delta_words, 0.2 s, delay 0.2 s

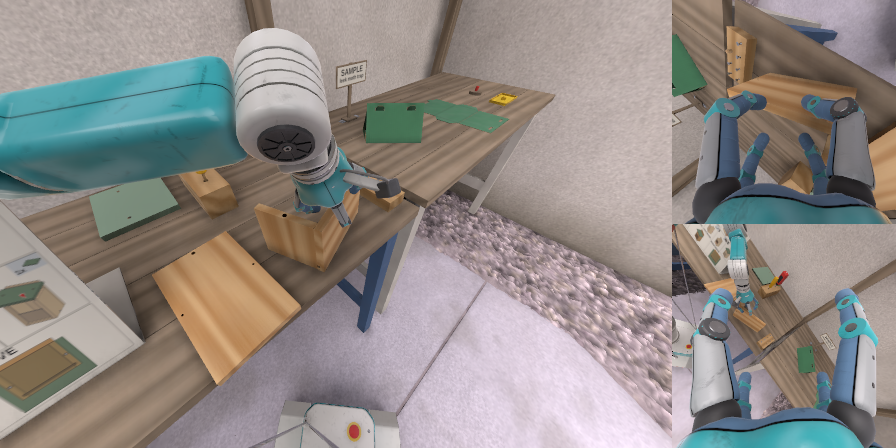R 352 -199 212, -82 46 34, 42 6 91, 126, tips 0 -73 123, 72 0 123, 0 72 123, -72 0 123. L -2 242 290, 18 85 50, 40 41 -82, 55, tips 0 34 123, 34 0 123, 0 -35 123, -35 0 123. Base. Head 5 46. Camera 1236, 0 72 69, 100 0 0

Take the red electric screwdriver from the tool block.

R right 0t500500500r500500500 L left 6 up 7 near 7t500500500i500500500m500500500r500500500 B500500500
